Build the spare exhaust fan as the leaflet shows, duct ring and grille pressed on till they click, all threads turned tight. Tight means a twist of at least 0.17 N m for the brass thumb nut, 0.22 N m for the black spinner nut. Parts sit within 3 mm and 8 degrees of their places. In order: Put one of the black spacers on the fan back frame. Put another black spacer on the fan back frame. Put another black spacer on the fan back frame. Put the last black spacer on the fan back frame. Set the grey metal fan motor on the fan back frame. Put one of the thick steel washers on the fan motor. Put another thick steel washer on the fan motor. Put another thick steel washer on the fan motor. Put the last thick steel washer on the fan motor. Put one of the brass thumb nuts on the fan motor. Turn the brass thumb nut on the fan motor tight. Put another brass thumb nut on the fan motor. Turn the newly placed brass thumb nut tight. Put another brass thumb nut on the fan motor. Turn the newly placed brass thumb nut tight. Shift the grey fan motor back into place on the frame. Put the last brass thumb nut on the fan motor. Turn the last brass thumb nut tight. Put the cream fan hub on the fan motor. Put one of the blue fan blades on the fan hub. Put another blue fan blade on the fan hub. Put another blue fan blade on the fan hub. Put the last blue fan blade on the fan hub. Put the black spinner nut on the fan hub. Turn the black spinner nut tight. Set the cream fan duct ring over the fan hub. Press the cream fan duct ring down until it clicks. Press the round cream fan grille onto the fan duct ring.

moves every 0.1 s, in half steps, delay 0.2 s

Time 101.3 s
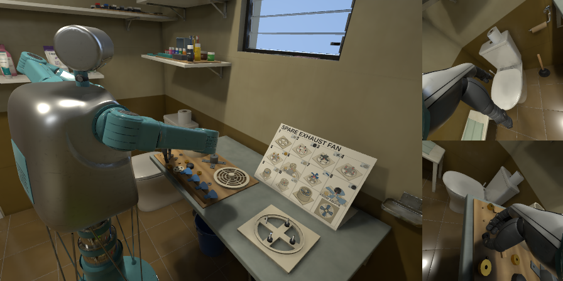C525 R450649507500600499499501600018t515530624i524562626m506563625e502584432 L369616558500600500472500404095t515512623i521394624m504394625e301534512

Rt500499500m500495500
Ri499499499m500495500
Rt501505499i499497499m500499499
Rt501511497i499495498m500498498
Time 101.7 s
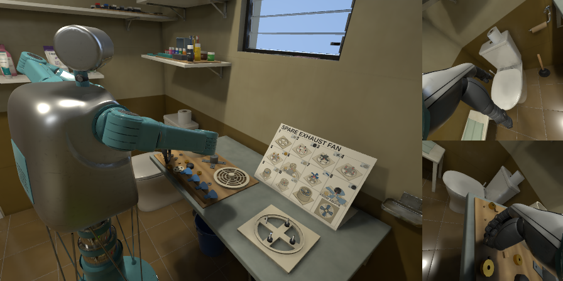C525 R450650507500600500499500600012t515531625i524558626m506558626e501585432 L369616558500600500472500404095t515512623i521394624m504394625e301534512

Rt501516495i499492497m500496497
R500492500t501514496
R500476500m499495498e505480503
R513460491i498493498
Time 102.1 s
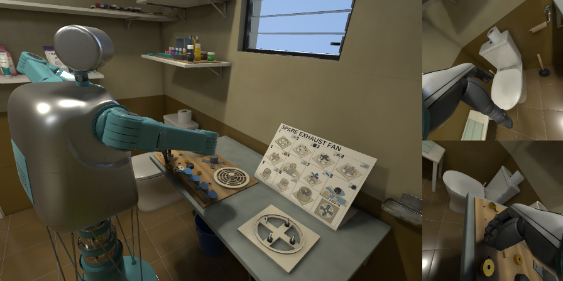C525 R450650507500600500499500600009t515534624i525557625m507558625e501585432 L369616558500600500472500404095t515512623i521394624m504394625e301534512

R532452471502504501500
R556458447500510500500
R577470427500514500500e557476420
R587484416500516500500e557478403
